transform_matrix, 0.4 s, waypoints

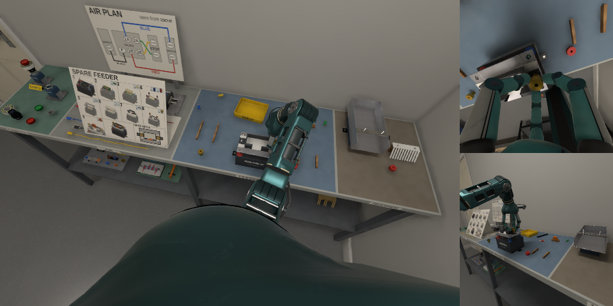R 525 -255 1009, -1 0 -100, -96 -29 1, 26, tips 0 -21 152, 19 11 152, -18 10 152. Base. Camera 97 -11 1688, 51 -8 -86, -16 -99 0
matrix: 0.289 -0.957 -0.007 0.525 -0.957 -0.289 -0.005 -0.255 0.002 0.008 -1.000 1.009; gripper: 0.026; thumb: 0.000 -0.021 0.152; index: 0.019 0.011 0.152; middle: -0.018 0.010 0.152
base: 0.000 0.000 0.000

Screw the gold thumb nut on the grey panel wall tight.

matrix: 0.936 -0.351 -0.001 0.526 -0.351 -0.936 0.001 -0.255 -0.001 -0.001 -1.000 1.009; gripper: 0.020; thumb: 0.000 -0.019 0.153; index: 0.015 0.009 0.152; middle: -0.016 0.009 0.153
